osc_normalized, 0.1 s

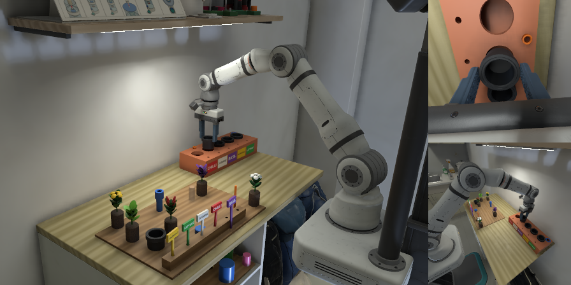R 692 -106 123, 0 0 -100, 100 -2 0, 55. Base. Camera -215 1119 665, 55 -76 -35, -80 -59 3

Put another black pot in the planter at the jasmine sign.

[0.000, 0.000, -0.025, 0.000, 0.000, 0.000, 0.07, 0.000, 0.000, 0.000]
